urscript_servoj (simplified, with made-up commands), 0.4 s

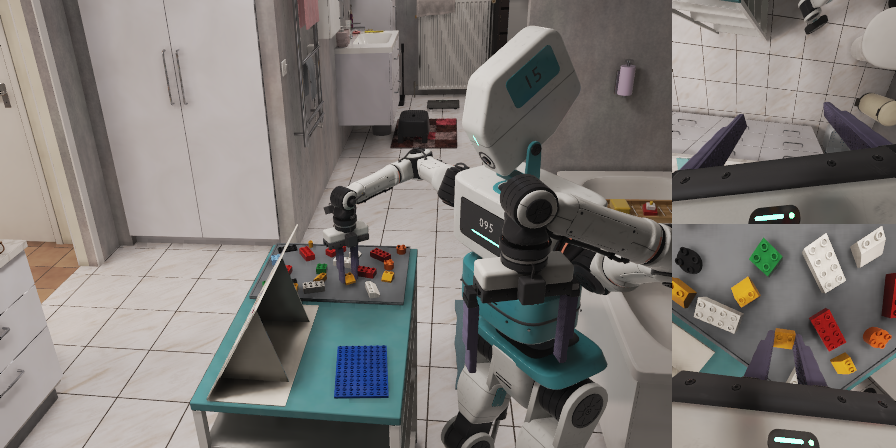R joints 115 109 -123 122 -101 87 106, 271 -479 35, 0 0 -100, -100 1 0, 30. L joints 149 54 -123 75 -63 115 -93, 420 420 400, 0 0 -100, -94 34 0, 128. Torso joints 385. Base. Camera 971 1015 1016, -37 -82 -44, -90 43 -6
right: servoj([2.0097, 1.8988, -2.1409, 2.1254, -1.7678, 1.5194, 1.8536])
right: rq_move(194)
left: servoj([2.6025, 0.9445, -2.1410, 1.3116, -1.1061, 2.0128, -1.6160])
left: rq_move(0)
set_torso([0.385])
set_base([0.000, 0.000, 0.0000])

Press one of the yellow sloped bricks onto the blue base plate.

right: servoj([1.9942, 1.7756, -2.1068, 2.2397, -1.7134, 1.5310, 1.7746])
right: rq_move(255)
set_base([0.000, 0.000, -0.0001])
